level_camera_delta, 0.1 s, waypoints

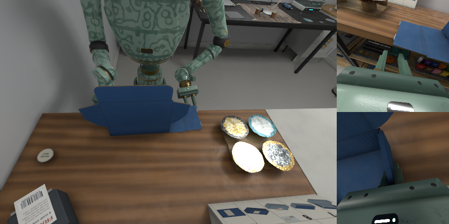R -205 572 378, 5 88 -47, -99 0 -11, 9. L 182 622 524, 26 36 -89, -96 6 -26, 30. Base. Camera 1395, 7 79 61, 100 -8 0

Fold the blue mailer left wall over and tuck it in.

R501502500498500501491 L503498491503505506500 B501500500
